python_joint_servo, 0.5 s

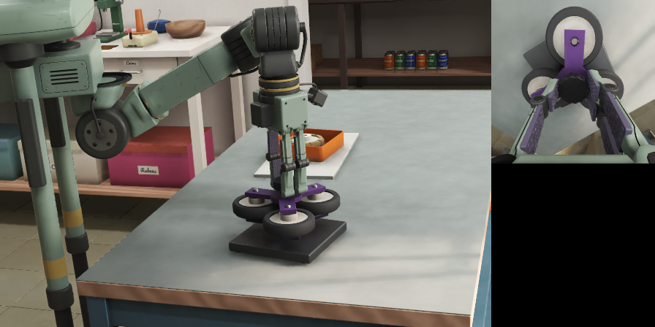R joints 8 117 83 81 64 100 -120, 553 -430 109, 0 0 -100, 45 -89 0, 38. Torso joints 555. Base. Camera 426 -1685 543, 5 95 -30, 99 -7 -7
arm.servo_j([0.131, 2.037, 1.456, 1.422, 1.119, 1.738, -2.091])
arm.gripper.move(0.038)
torso.move(0.555)
base.move(0.000, 0.000, 0.000)

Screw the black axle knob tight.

arm.servo_j([0.132, 2.033, 1.452, 1.421, 1.123, 1.742, -2.053])
arm.gripper.move(0.026)
